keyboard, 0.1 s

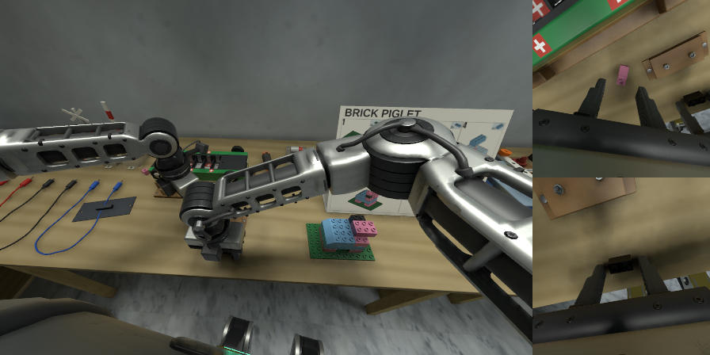R -103 449 167, 0 100 0, 100 0 -9, 50. L -204 403 288, 0 100 0, 72 0 -69, 46. Base. Head 12 46. Camera 467, 0 72 69, 100 0 0

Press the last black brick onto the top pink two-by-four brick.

-
